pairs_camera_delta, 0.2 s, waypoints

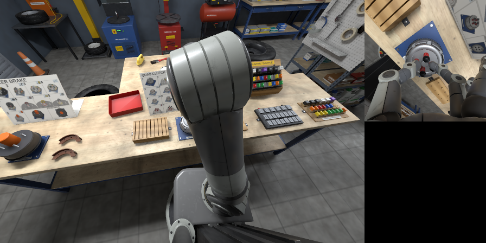R 37 -57 769, 0 58 81, 44 -73 52, 18, tips 0 -22 176, 30 124 157, 0 20 178, -30 121 160. Camera 746, 0 -58 -82

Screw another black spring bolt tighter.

position x=-1 y=-3 z=+2 rotation rx=+0.3 ry=-15.4 rz=-21.3 grip=+1 thumb thumb_x=+0 thumb_y=+0 thumb_z=+0 index index_x=+0 index_y=-1 index_z=+0 middle middle_x=+0 middle_y=-1 middle_z=+0 ring ring_x=+0 ring_y=+4 ring_z=-4
